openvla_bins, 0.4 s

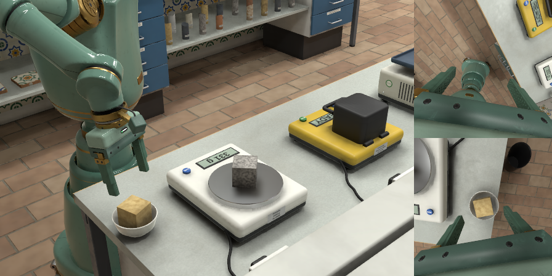R -155 77 1082, 19 89 42, -53 45 -72, 84. L 100 -415 1482, 3 86 51, -12 51 -85, 110. Camera 745, -3 -86 -51

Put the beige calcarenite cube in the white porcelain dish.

125 117 122 129 128 129 194 128 128 128 128 128 128 255
